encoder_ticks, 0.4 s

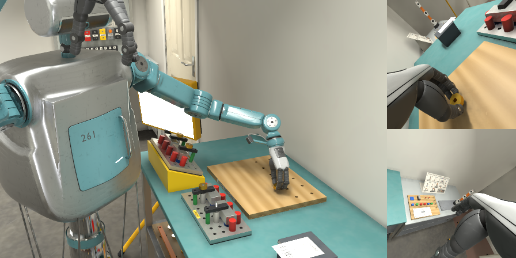R joints 126 40 -61 77 81 -115 34, 453 -281 661, 0 0 -100, 100 0 0, 96, tips 15 -12 123, 21 106 124, 4 106 125. L joints 29 51 -17 50 90 -64 -74, 461 510 48, 0 0 -100, -77 64 0, 22, tips 16 -27 124, 23 -64 125, 6 -64 126. Torso joints 442. Base. Camera 896 -704 767, -51 78 -37, 84 54 -2
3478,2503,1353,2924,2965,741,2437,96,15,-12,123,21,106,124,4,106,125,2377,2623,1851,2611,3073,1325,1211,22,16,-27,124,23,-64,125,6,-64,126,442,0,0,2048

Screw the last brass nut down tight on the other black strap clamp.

3478,2504,1353,2924,2965,741,2437,96,15,-12,123,21,106,124,4,106,125,2211,2718,1888,2950,3061,1378,1441,6,16,-45,119,22,-56,123,6,-55,122,442,0,0,2048
